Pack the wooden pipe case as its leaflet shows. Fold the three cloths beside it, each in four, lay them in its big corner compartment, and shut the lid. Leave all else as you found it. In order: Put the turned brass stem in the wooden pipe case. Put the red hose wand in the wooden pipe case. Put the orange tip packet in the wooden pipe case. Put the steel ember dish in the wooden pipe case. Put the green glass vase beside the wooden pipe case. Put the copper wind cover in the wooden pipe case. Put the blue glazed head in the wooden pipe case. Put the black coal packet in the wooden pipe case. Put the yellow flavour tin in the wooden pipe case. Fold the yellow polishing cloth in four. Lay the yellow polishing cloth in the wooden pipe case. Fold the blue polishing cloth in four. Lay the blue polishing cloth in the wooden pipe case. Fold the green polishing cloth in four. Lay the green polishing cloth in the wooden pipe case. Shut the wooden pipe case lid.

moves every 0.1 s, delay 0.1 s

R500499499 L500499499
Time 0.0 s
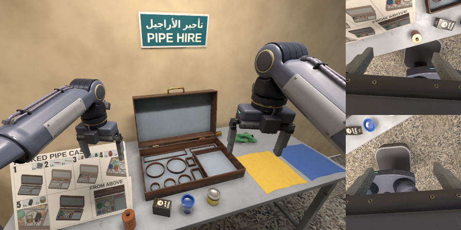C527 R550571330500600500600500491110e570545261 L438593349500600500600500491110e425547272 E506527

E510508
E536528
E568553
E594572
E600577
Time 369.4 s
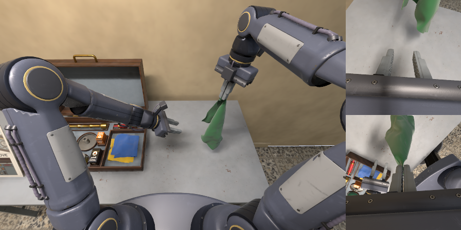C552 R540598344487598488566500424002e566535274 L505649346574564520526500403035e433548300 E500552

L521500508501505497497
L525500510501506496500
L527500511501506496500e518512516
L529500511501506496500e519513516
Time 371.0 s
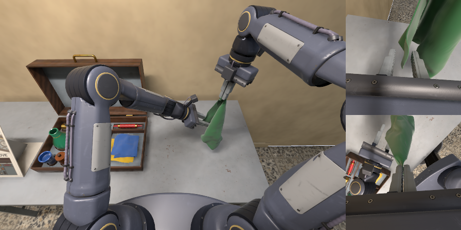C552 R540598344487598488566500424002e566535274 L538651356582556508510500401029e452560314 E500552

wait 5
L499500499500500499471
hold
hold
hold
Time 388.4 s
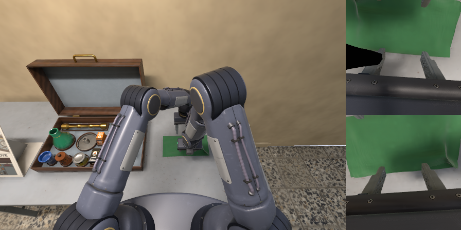C552 R516691338499598521600500502067e519556305 L512687361501598479400500495066e474582322 E500552

R497515503 L504525490
R498511503 L502518492501500500500
R499508502 L501512494
L500506497
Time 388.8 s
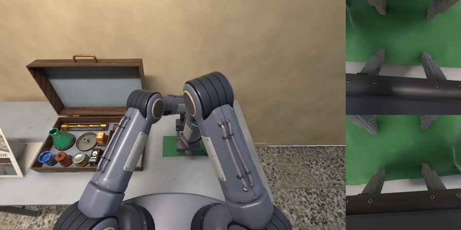C552 R515697340500598521600500502067e516563310 L514697358500598479400500498069e477588323 E500552

L500502499
hold
L500499499
R500500499 L500499499500500500497
hold
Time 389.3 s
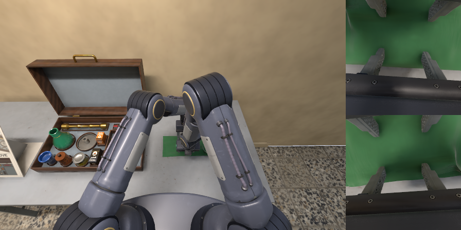C552 R514697340500598521600500502067e516563310 L514698358500598479400500498069e477589324 E500552

hold
hold
hold
hold
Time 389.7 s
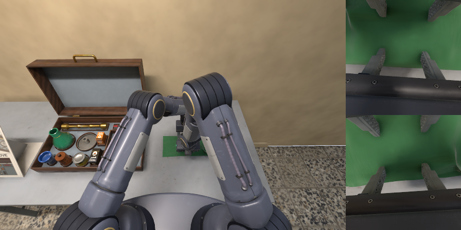C552 R515697340500598521600500502067e516564310 L514698358500598479400500498066e477589324 E500552

R500500500 L499501499
R500501500 L499502498
R500502500 L500503498
R500502500 L500503498500500500503
R500502500 L500503498
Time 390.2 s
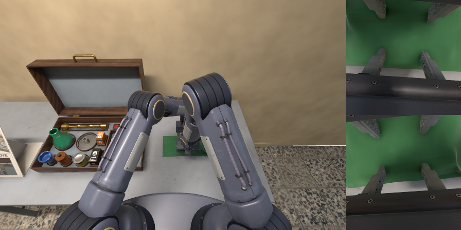C552 R515698340500598521600500502067e516564310 L514699357500598479400500498066e477589324 E500552

R499502499 L500504498
R500502499
R500502500 L499503498
hold
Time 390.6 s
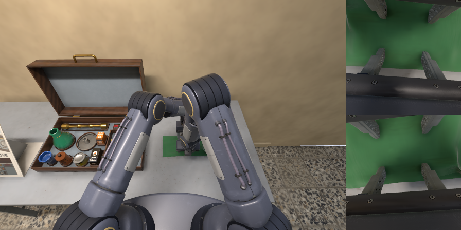C552 R515699341500598521600500502067e516565311 L514699358500598479400500498068e477590324 E500552

R500502500500500500495 L499503498500500500494
R500502499
hold
hold
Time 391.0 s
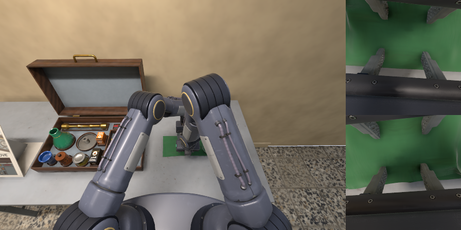C552 R514699341500598521600500502062e516565311 L514699358500598480400500498063e477589324 E500552

hold
L499502498
R500502499500500500495 L499502498499500500495
hold
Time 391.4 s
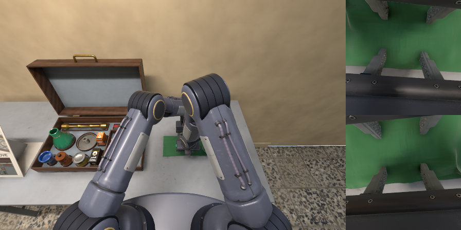C552 R514699341500598521600500502058e515565311 L514699358500598480400500498058e477589324 E500552

R500502499500500500495 L500503498500500500494
hold
R501502499500500500494 L500503498500500500495
hold
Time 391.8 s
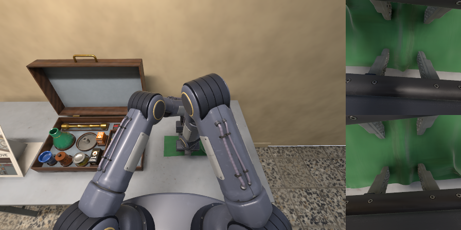C552 R514699341500598521600500502047e515565311 L514699358500598480400500498047e477589324 E500552

L499502498
hold
R500502498500500500495 L499503498500500500495
hold
R500502498500500500495 L500503498499500500495
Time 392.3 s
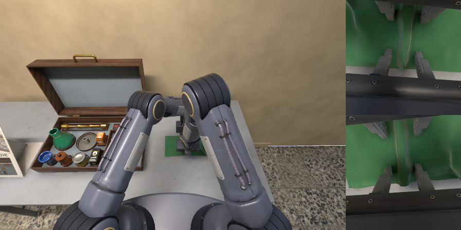C552 R514699341500598521600500502042e516565311 L514699358501598480400500498042e477589324 E500552

hold
R501503499500500500495 L499502498500500500494
hold
R501502499500500500495 L499503498500500500495
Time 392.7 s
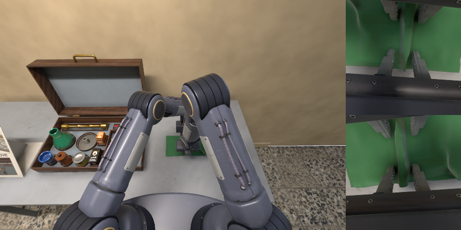C552 R514699341500598521600500502032e515565311 L514699358501598479400500498032e477589324 E500552

hold
R500502498500500500494 L500503498499500500495
hold
hold
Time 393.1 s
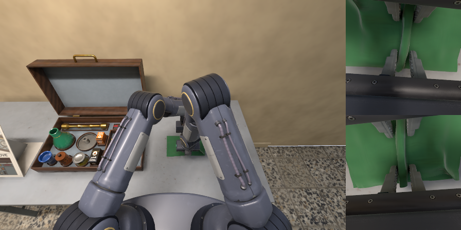C552 R514699341500598521600500502022e515565311 L514699358501598479400500498022e477589324 E500552

hold
R500503499500500500496 L499502498500500500495
hold
R500502499500500500491 L500503498500500500491
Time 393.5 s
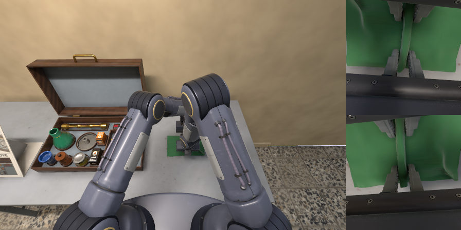C552 R514699341500598521600500502018e515565311 L514699358501598479400500498017e477589324 E500552

R500502499500500500491 L500503498500500500491
R501502498500500500494
R501502498500500500494
R500502498500500500495
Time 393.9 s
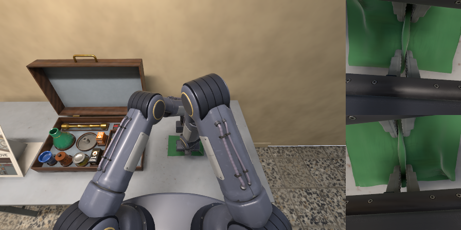C552 R514699341499598522600500502009e515565311 L514699358501598480400500498008e477589324 E500552

R500503498500500500495
hold
L500502499499500500495
R500502498
L499503498500500500500
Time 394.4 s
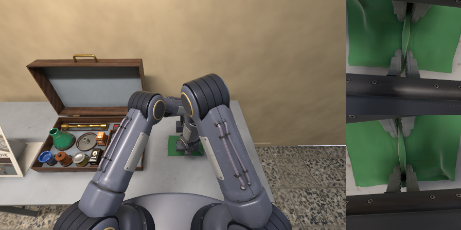C552 R514699341499598522600500502009e515565311 L514699358500598479400500498007e477589324 E500552

L499503498
hold
hold
R501503499
hold
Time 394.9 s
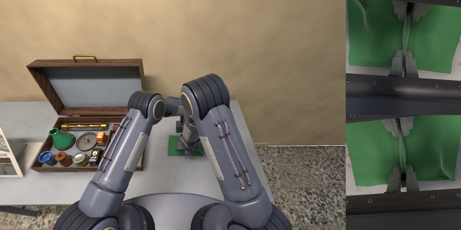C552 R514699341499598522600500502009e515565311 L514699358501598480400500498004e477589324 E500552

R500502498
hold
hold
hold
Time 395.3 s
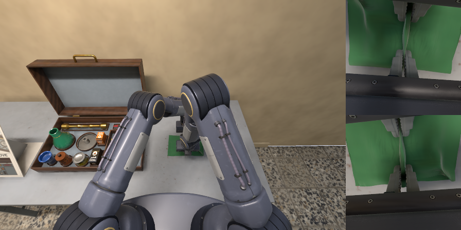C552 R514699341499598522600500502009e515565311 L515699358501598480400500498004e477589324 E500552

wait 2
R500497498 L499497498
R500490498499500500500 L499491498
R500481499 L500481499
R500473499 L500473499
R500468499 L500468498
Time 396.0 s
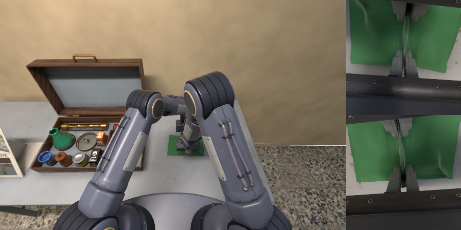C552 R514695340499598521600500502009e517562309 L514695357500598479400500498004e476587323 E500552

R500466498 L499466498
R500464499499499499500 L499463498499499500500
R500464498499498499500 L498464497499498500500
R499464497500496500500 L497464497500497500500
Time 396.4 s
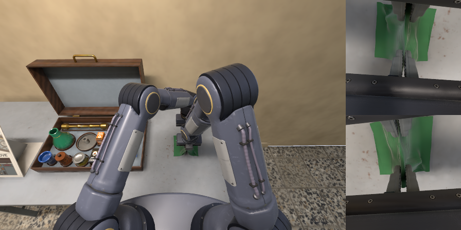C552 R515681340500598520600500502009e523551301 L514682357501598479400500497004e474578320 E500552

R498466495500495500500 L495466495500495500500
R496470494500491500500 L492469493500492501500
R495475493500488500500 L489474491500489501500e491478488
R494481493500487500500 L487480490500487500500e490479488
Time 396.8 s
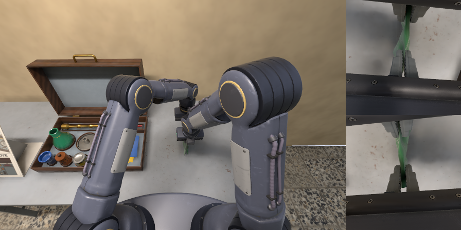C552 R513666339497598520599500513009e533541290 L512666355502598479401500488004e469565315 E500552

R494486493500487500500 L487485490500486500500
R494489492500486500500 L486489490500486500500
R494491492500486500500 L487491490499486500500
R494492492500487500500 L486492490500487500500
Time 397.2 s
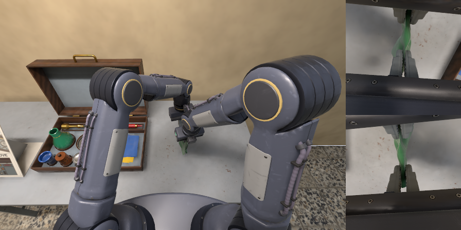C552 R511661336494598519595500532009e539538287 L506661351506598480405500469004e464558310 E500552

R493492493500487500500 L486492489500486500500
R493493492500486500500 L486492489500486500500
R492494492500487500500 L486493489500487500500
R492494492500487500500 L485494489500487500500
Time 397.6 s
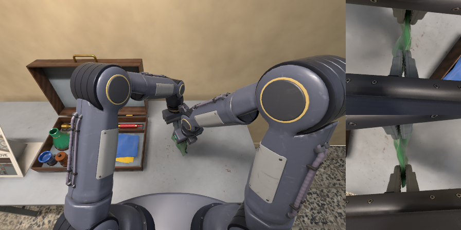C552 R509658334490598518588500547008e543537286 L502658348510598481412500453004e460554307 E500552

R491495491500486500500 L485494488500486500500
R490495491500486500500 L485495487500486500500
R490496491500487500500 L484496486500487500500
R489496491500487500500 L483496485500487500500
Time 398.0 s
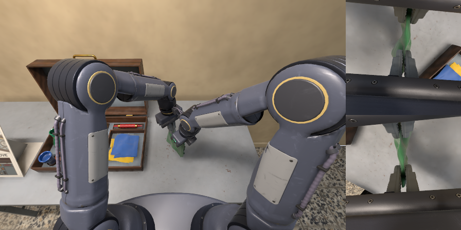C552 R505656330487598516577500564008e546537285 L496656343513598484422500437004e455548302 E500552

R488497491500487501500 L483496485500487501500
R488497491500487501500 L482497485500486501500
R488497491500487500500 L482498485500486500500e492490485
R487498491500486500500 L482498484500486500500
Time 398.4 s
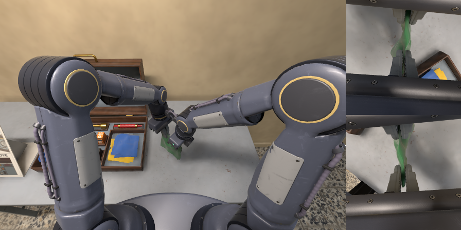C552 R500655327484598513562500578008e548537286 L488655337516598487438499422004e449542294 E500552

R486498490500486500500 L482498483500487500500
R486498490500487500500 L482498484500487500500
R486498491500487500500 L481498484500486500500
R485499491500486500500 L481498484500486500500
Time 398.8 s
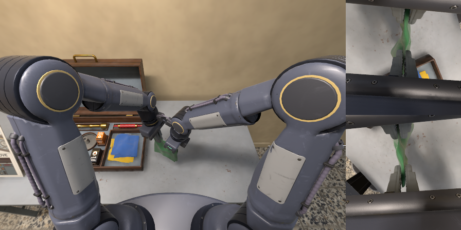C552 R495654323482598510548500588008e548538287 L481654331518598490452500412004e446539289 E500552

R485499491500486500500 L482498484500487500500
R485499491500487500500 L482498484500487500500
R485499491500487501500 L481498484500486501500
R484498490500487501500 L481499484500486501500
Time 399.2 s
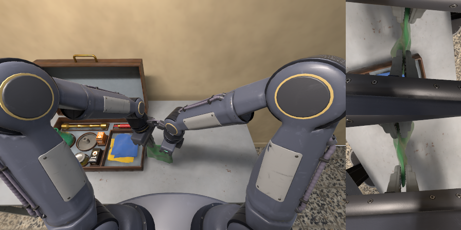C552 R488654320480598505528500596008e546539290 L473653324520598494472500404004e440536280 E500552

R483499491500487500500 L481500483499487500500
R484499492500488500500 L483500485500488500500
R486500493500489500500 L484499487500489500500
R489499494500491500500 L487499489500491500500
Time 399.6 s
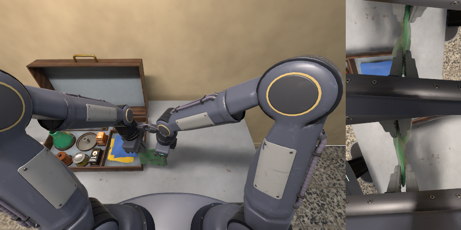C552 R482653317480598502512500599008e544540292 L466653318521598497488499401004e436534275 E500552

R491500495500493500500 L490499490500493500500
R493499496500494500500 L492500492500494501500
R495499497500496500500 L495500495500496501500
L498499497
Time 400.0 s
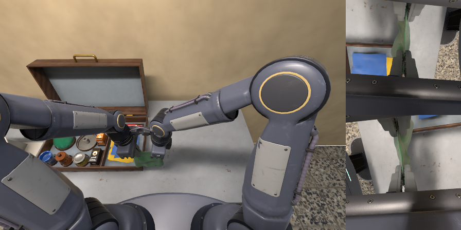C552 R478653315480598499499500600004e542542294 L461653314520598500500500400004e433533270 E500552

R500500498 L499499498500499500500
R501500498500500500490 L500499499
hold
hold
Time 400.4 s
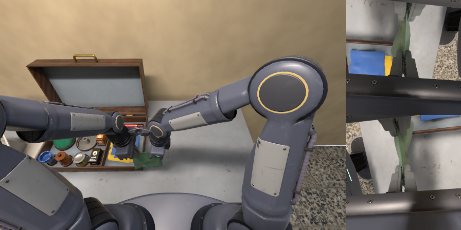C552 R478653315480598499499501600004e542542294 L461653314521598500502500400004e432533270 E500552

hold
hold
hold
hold
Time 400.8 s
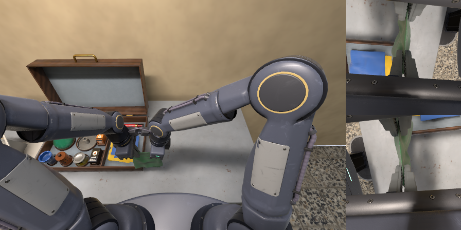C552 R478653315480598499499501600004e542542294 L461653314521598500502499400004e432533270 E500552

hold
hold
R502500499 L501499499
hold
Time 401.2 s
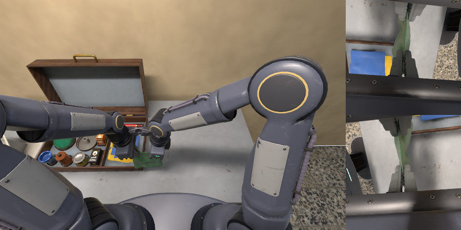C552 R478653315480598499499501600004e542542294 L461653314521598500502499400004e432533270 E500552

hold
hold
R501499499
hold
